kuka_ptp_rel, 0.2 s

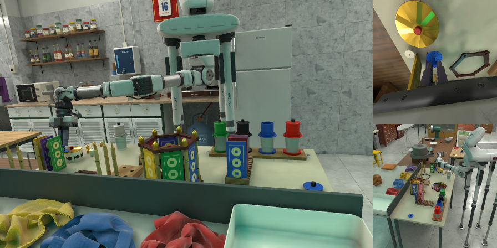R joints 44 88 91 55 109 88 -92, 514 -649 107, 30 -5 -95, 15 99 0, 11. Torso joints 646. Base. Camera 1581 -62 416, -97 -3 -24, -1 100 -8

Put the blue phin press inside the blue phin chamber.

PTP_REL {A1 -0.08, A2 1.84, A3 -0.89, A4 0.18, A5 -1.01, A6 1.71, A7 0.48}
GRIP(7.9)
